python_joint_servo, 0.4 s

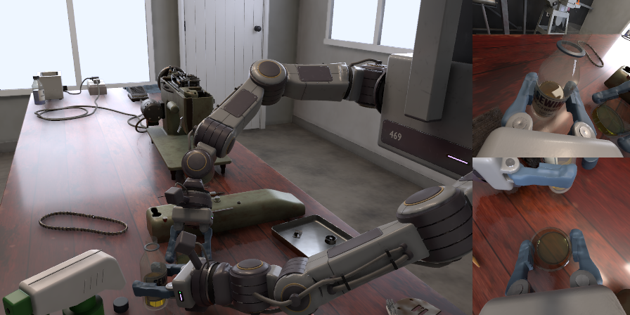R joints 96 20 52 66 17 -23 93, 549 -75 25, 30 56 -77, 88 -47 0, 53. L joints 72 6 62 37 -22 -7 100, 632 -3 47, 72 -67 -20, -68 -73 0, 39. Torso joints 378. Camera 723 584 468, -35 -87 -34, -93 37 1
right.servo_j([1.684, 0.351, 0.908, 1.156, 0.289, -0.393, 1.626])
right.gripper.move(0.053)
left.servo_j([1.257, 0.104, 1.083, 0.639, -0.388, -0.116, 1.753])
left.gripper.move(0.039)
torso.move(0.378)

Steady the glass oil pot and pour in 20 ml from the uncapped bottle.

right.gripper.move(0.049)
left.servo_j([1.257, 0.104, 1.083, 0.640, -0.388, -0.115, 1.753])
left.gripper.move(0.034)
